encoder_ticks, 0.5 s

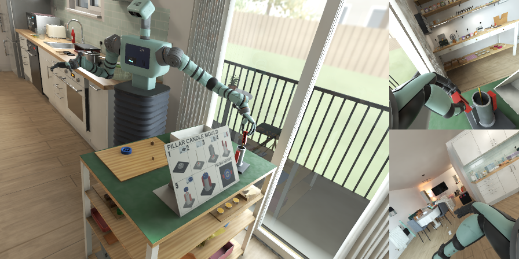R joints -23 25 18 140 49 -43 91, 370 -324 330, 72 66 -20, 68 -73 3, 81, tips 13 -10 103, 18 89 104, 3 90 105. L joints -33 53 47 72 76 -49 45, 160 812 192, 44 -3 -90, -22 -97 -8, 17, tips 14 -23 104, 20 -52 105, 5 -53 105. Torso joints 368. Base. Camera 1422 911 723, -87 -28 -42, -37 92 16
1786,2337,2256,3645,2603,1561,3088,81,13,-10,103,18,89,104,3,90,105,1673,2650,2587,2862,2910,1495,2562,17,14,-23,104,20,-52,105,5,-53,105,368,0,0,2048

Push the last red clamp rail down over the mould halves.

1786,2337,2256,3646,2603,1561,3088,81,13,-10,103,18,89,104,3,90,105,1698,2647,2569,2838,2893,1513,2549,3,14,-28,103,20,-49,104,5,-51,105,368,0,0,2048
